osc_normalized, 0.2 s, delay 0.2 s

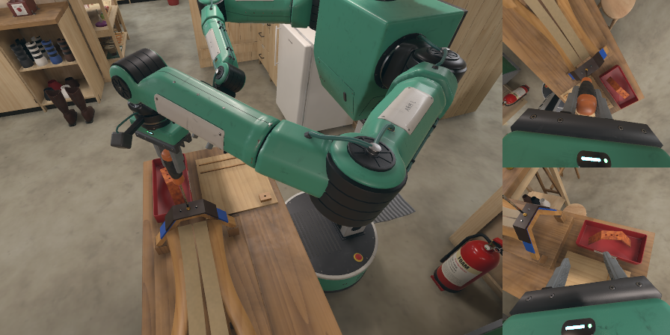R 576 1 237, 57 31 -77, 47 -88 0, 66. L 652 225 372, -1 0 -100, 69 -72 -1, 29. Base. Camera 583 676 798, -16 -67 -73, -96 26 -3

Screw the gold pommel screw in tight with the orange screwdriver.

[0.000, 0.000, 0.000, 0.000, 0.000, 0.000, -0.19, 0.009, 0.004, 0.000, -0.005, 0.000, 0.605, 0.75, 0.000, 0.000, 0.000]
